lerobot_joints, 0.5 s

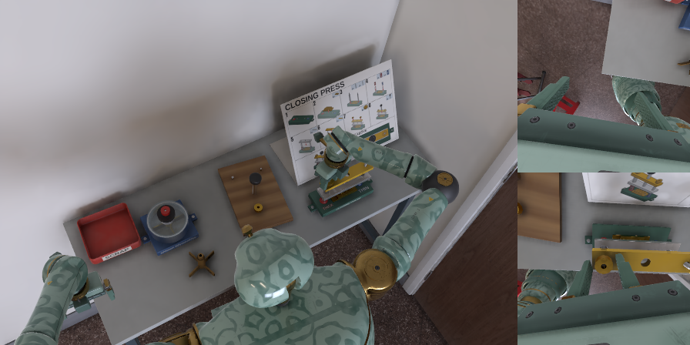R joints 105 71 -96 111 -123 106 167, 452 -363 141, 0 -1 -100, 34 -94 1, 40. L joints 19 131 -14 130 143 -74 44, 335 399 231, 0 0 -100, 0 -100 0, 110. Torso joints 274. Base. Camera -220 235 1559, 47 -25 -85, -42 -91 3
{"right_j1.pos": 105.1, "right_j2.pos": 70.7, "right_j3.pos": -96.5, "right_j4.pos": 111.3, "right_j5.pos": -123.2, "right_j6.pos": 106.4, "right_j7.pos": 166.7, "right_grip.pos": 36, "left_j1.pos": 18.8, "left_j2.pos": 131.2, "left_j3.pos": -14.5, "left_j4.pos": 129.9, "left_j5.pos": 142.6, "left_j6.pos": -74.4, "left_j7.pos": 44.3, "left_grip.pos": 100, "t1.pos": 274.3, "forward.pos": 0.0, "left.pos": 0.0, "turn_left.pos": 0.0}

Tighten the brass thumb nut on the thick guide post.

{"right_j1.pos": 109.0, "right_j2.pos": 70.5, "right_j3.pos": -101.0, "right_j4.pos": 111.3, "right_j5.pos": -121.4, "right_j6.pos": 104.6, "right_j7.pos": 143.1, "right_grip.pos": 36, "left_j1.pos": 19.0, "left_j2.pos": 131.3, "left_j3.pos": -14.5, "left_j4.pos": 129.8, "left_j5.pos": 142.8, "left_j6.pos": -74.5, "left_j7.pos": 44.3, "left_grip.pos": 100, "t1.pos": 273.5, "forward.pos": 0.0, "left.pos": 0.1, "turn_left.pos": 0.0}
